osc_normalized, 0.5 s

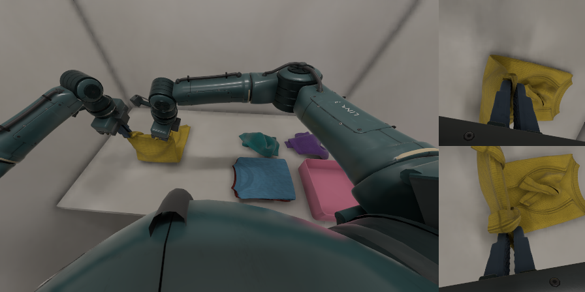R 509 82 939, 30 24 -92, 91 -36 20, 7. L 558 218 940, 22 -1 -98, 92 -32 21, 6. Base. Head -14 50. Camera 104 -19 1322, 62 -16 -77, -24 -97 0

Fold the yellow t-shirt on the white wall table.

[0.032, -0.008, -0.002, -0.003, -0.013, 0.000, 0.86, 0.030, -0.010, -0.003, -0.007, -0.017, 0.000, 0.88, 0.000, 0.000, 0.000, 0.000, 0.000]
